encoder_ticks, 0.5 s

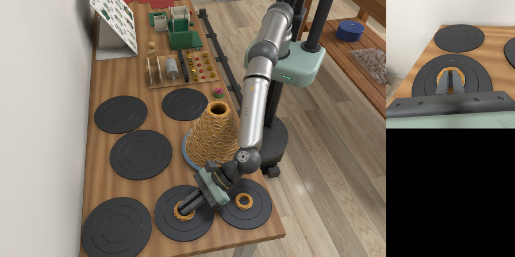R joints -7 78 17 36 -87 47 -87, 908 43 842, 71 -49 -50, -57 -82 0, 8. Torso joints 460. Camera 1236 255 1621, -58 -33 -75, -49 87 0
1970,2930,2245,2461,1058,2585,1062,8,460

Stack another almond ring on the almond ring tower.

1969,2929,2245,2460,1059,2585,1060,18,460
